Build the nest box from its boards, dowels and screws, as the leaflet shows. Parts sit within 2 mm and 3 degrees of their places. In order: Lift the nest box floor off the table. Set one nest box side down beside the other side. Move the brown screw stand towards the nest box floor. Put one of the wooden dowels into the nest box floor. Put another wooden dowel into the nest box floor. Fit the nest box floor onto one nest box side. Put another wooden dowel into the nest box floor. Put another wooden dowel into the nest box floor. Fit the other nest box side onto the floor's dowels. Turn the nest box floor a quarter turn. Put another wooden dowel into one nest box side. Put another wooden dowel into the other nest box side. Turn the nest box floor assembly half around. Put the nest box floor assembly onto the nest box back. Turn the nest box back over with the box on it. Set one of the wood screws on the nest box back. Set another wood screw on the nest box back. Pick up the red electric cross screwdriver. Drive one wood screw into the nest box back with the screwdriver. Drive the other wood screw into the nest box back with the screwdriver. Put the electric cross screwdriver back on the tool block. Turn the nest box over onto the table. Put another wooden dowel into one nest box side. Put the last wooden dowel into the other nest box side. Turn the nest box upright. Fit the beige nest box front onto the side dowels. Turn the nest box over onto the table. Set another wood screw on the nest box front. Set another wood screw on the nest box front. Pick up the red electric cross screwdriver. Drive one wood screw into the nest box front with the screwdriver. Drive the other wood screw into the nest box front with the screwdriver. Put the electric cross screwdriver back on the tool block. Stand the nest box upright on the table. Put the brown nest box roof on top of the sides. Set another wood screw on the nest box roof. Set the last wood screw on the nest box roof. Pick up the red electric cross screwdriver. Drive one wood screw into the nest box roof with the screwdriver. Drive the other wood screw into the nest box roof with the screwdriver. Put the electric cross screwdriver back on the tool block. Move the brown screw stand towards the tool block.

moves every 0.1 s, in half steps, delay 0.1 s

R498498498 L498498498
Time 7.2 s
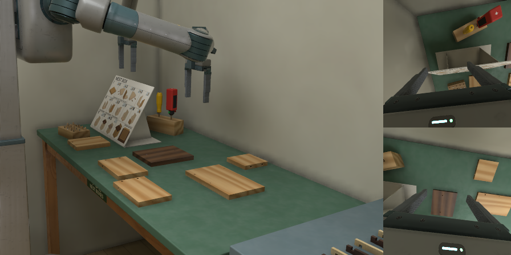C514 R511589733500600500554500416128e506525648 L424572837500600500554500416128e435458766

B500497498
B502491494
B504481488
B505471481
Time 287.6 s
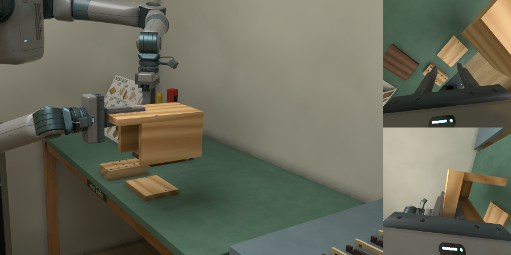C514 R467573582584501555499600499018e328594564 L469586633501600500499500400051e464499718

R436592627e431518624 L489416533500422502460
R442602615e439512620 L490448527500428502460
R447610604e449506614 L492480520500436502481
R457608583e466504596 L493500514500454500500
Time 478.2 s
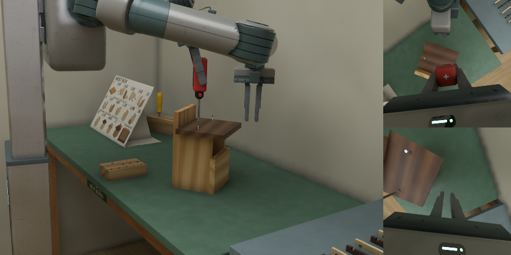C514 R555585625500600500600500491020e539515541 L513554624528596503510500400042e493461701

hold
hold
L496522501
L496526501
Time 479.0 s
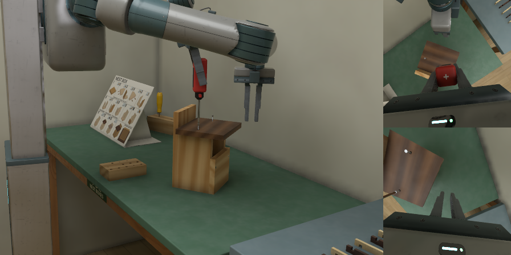C514 R555585625500600500600500491020e539515542 L513555624528596504510501401042e494461701

hold
L496526501
hold
L496526501
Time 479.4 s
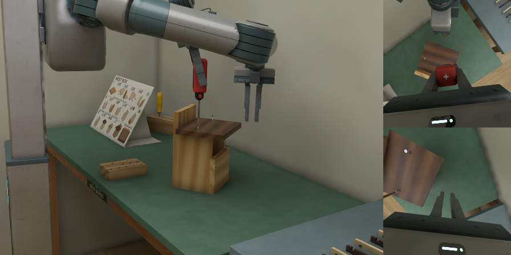C514 R555585625500600500600500491020e539515541 L513555624528596504510501401042e494461701

hold
hold
L496526501
hold
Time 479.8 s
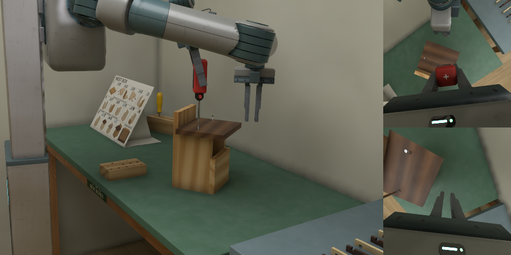C514 R555585625500600500600500491020e539515541 L513555624528596504510501401042e494461701

hold
L496526501
hold
hold
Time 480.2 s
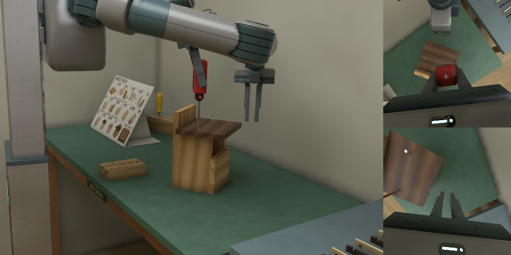C514 R555585625500600500600500491020e539515541 L513556624528596504510501401042e494462701

hold
L496526501
hold
hold
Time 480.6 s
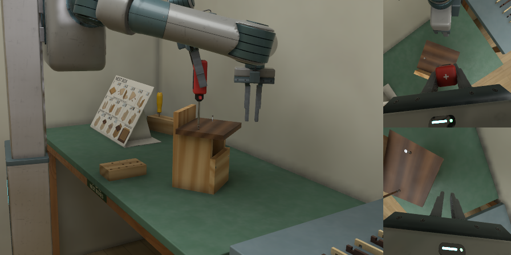C514 R555585625500600500600500491020e539515541 L513556624528596504510501401042e494462701

hold
L496526501
hold
hold
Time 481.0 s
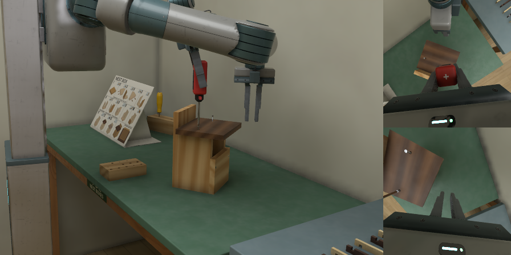C514 R555585625500600500600500491020e539515541 L513556624528596504510501401042e494462701

hold
L496526501
hold
hold
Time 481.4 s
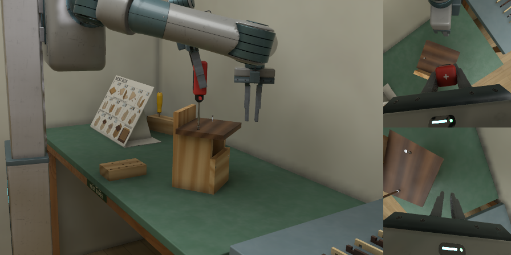C514 R555585625500600500600500491020e539515541 L513557624528596504510501401042e494462701

hold
L496526501
hold
hold
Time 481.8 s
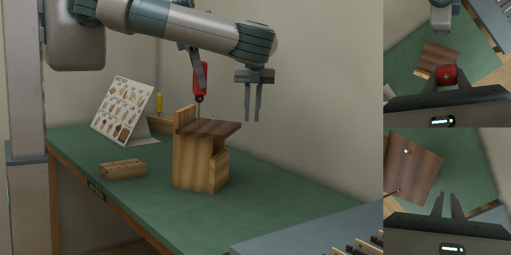C514 R555585625500600500600500491020e539515541 L513557624528596504511501401042e494463701

L496526501
hold
hold
hold
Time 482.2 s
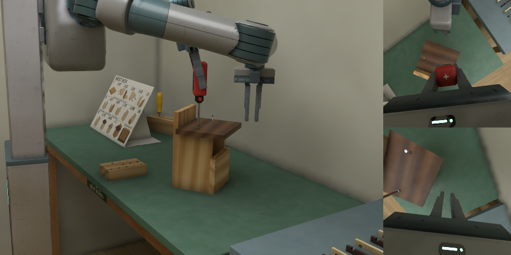C514 R555585625500600500600500491020e539515541 L513557624528596504511501401042e494463700

hold
hold
hold
hold
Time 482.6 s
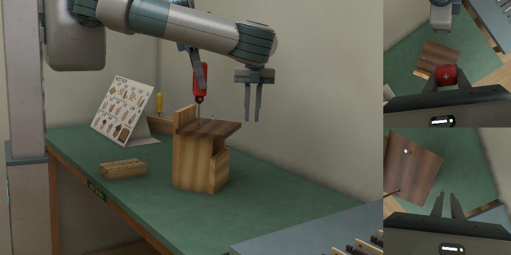C514 R555585625500600500600500491020e539515541 L513558624528596504511501401042e494463700

hold
hold
L496524499
L496526499
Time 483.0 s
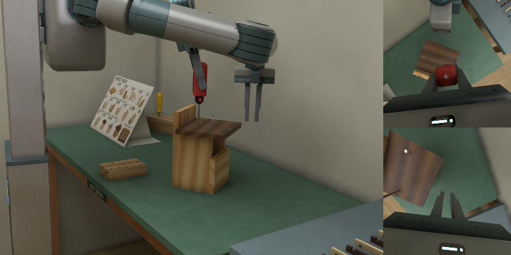C514 R555585625500600500600500491020e539515541 L513558624528596504511501401042e494463700

hold
L496526501
L496526501
L496526501
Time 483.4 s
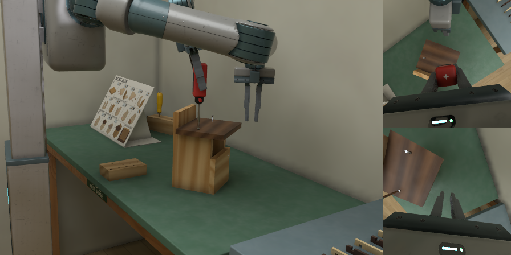C514 R555585625500600500600500491020e539515541 L513558624528596504511501401042e495464700

L496526501
L496526501
L496526501
L496526501
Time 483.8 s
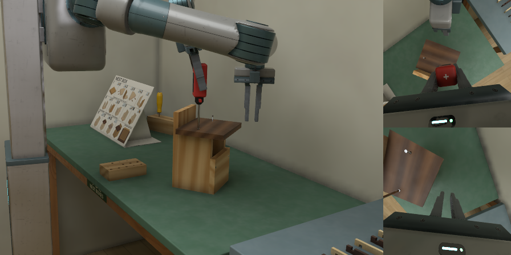C514 R555585625500600500600500491020e539515541 L513559624528596504511501401042e495464700

L496526501
L496526501
L496526501
L496526501
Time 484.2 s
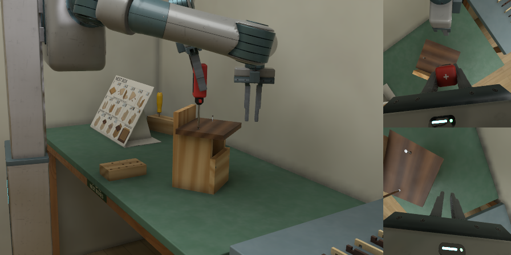C514 R555585625500600500600500491020e539515541 L513559624528596504511501401042e495464700

L496526501
hold
L496526501
hold
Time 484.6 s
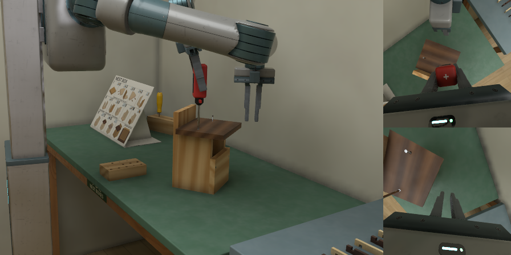C514 R555585625500600500600500491020e539515541 L513559624528596504511501401042e495464700

hold
hold
hold
L496498499
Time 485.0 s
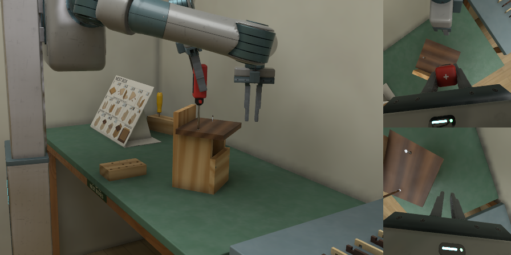C514 R555585625500600500600500491020e539515541 L513559624528596504512501401042e495464700

L496474501
L496446501e487466513
L497424507
L507410531
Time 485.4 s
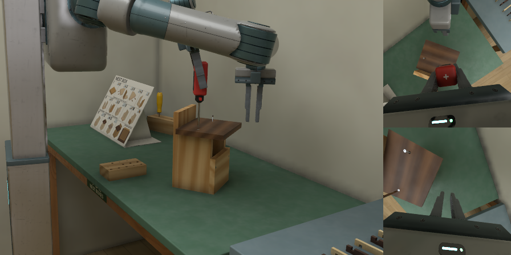C514 R556585625500600500600500491020e539515541 L514554624527596503509500400042e493460702

L520414561
L538430598
L550454626
L557486639
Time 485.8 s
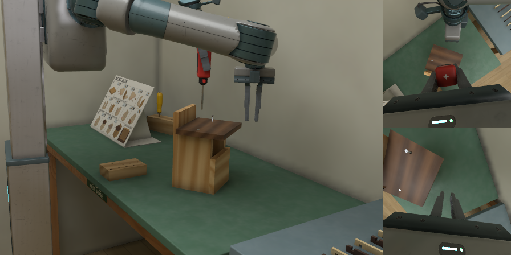C514 R555585624500600500600500491020e539515541 L518543633527596502509500400042e489455711

L553514636e462526607
L539538602
L522550563
L508542529
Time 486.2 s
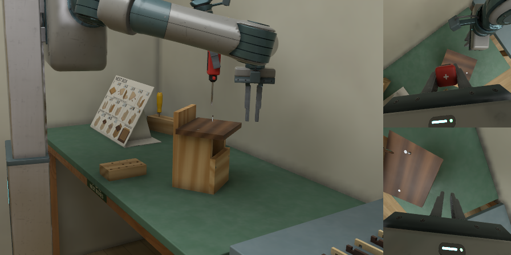C514 R556585625500600500600500491020e539515541 L526545654527596502509500400042e483458729

hold
L498508502
hold
hold
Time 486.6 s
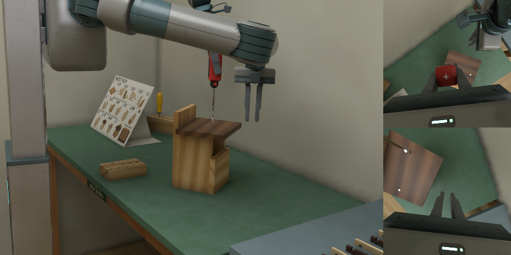C514 R556585624500600500600500491020e539515541 L527550656527596503509500400042e483462732

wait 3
L496496499
hold
L496496499
hold
hold
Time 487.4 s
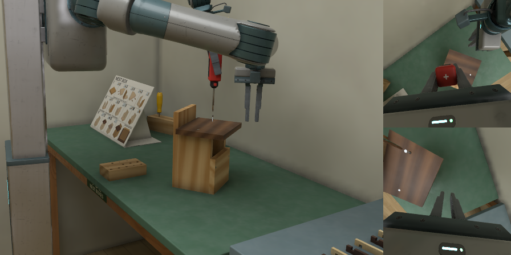C514 R556585625500600500600500491020e539515541 L527550656527596503509500400042e483462731

L496506499
L496514499
L496520499
L496518499
L496516501
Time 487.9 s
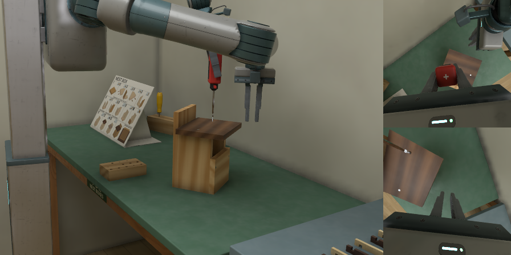C514 R556585625500600500600500491020e539515541 L527552655527596503509500400042e484463731

L496514501
L496516501
L496520501
L496520501
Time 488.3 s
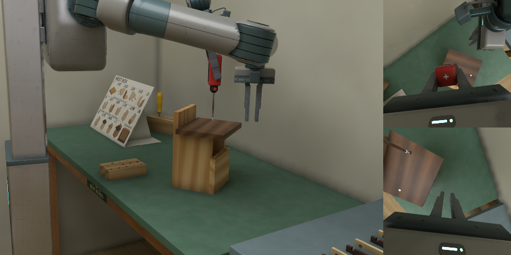C514 R555585625500600500600500491020e539515541 L527554655528596503509500400042e484465731

hold
hold
hold
L496520501
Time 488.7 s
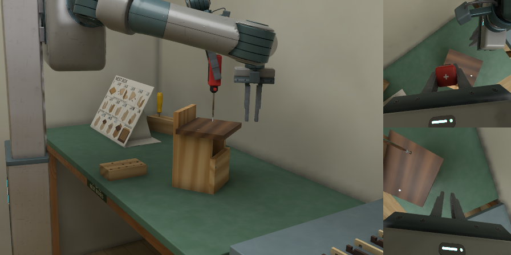C514 R555585625500600500600500491020e539515541 L527554655528596504510501400042e484465730

hold
hold
hold
hold
